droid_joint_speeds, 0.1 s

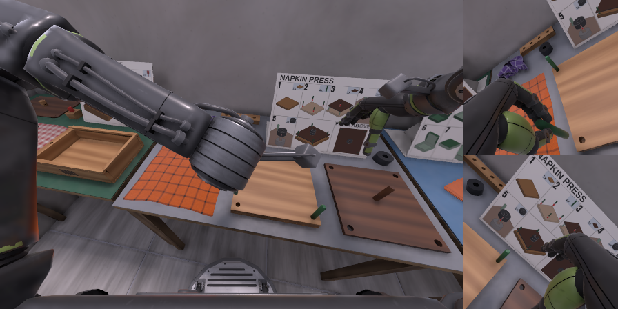R joints 61 72 -28 123 75 -97 40, 419 -334 228, 0 1 -100, 100 -1 0, 96, tips 15 -12 123, 21 106 124, 4 106 125, -13 107 122, -28 104 102. L joints 124 13 -95 131 83 -87 119, 318 -13 184, 0 -1 -100, -100 0 0, 6, tips 15 -35 124, 24 -55 125, 6 -56 125, -10 -43 56, -22 -42 51. Torso joints 331. Base. Head 0 48. Camera 100 -2 502, 67 0 -74, 0 -100 0

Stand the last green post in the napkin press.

[0.01, 0.00, 0.00, 0.01, 0.00, -0.01, 0.01, 0.00, 0.000, 0.000, 0.000, 0.000, 0.000, 0.000, 0.000, 0.000, 0.000, 0.000, 0.000, 0.000, 0.000, 0.000, 0.000, -0.20, -0.12, -0.24, 0.10, -0.33, 0.03, 0.26, 1.00, 0.000, 0.000, 0.000, 0.000, 0.000, 0.000, 0.000, 0.000, 0.000, 0.000, 0.000, 0.000, 0.000, 0.000, 0.000, 0.000, 0.000, 0.000, 0.00, 0.00, 0.00]
